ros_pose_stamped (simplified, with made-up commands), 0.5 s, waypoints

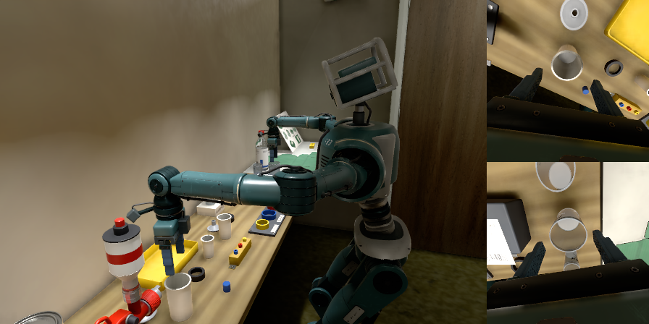R 457 -569 137, 0 0 -100, 0 -100 0, 81. L 461 515 167, -1 0 -100, 25 -97 0, 82. Base. Camera 66 1090 606, 32 -91 -28, -95 -32 -5
right_pose: {position: {x: 0.4575, y: -0.5695, z: 0.1367}, orientation: {x: -1.000, y: 0.000, z: 0.002, w: 0.001}}
right_gripper: {position: 0.0810}
left_pose: {position: {x: 0.4611, y: 0.5152, z: 0.1673}, orientation: {x: -0.992, y: -0.127, z: 0.003, w: 0.001}}
left_gripper: {position: 0.0820}
base: {forward: 0.0000, left: 0.0000, turn_left: 0.000}

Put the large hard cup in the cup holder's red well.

right_pose: {position: {x: 0.4574, y: -0.5696, z: 0.1365}, orientation: {x: -1.000, y: 0.000, z: 0.002, w: 0.001}}
left_pose: {position: {x: 0.4627, y: 0.5197, z: 0.1350}, orientation: {x: -0.992, y: -0.130, z: -0.002, w: 0.000}}
base: {forward: -0.0001, left: 0.0001, turn_left: 0.000}
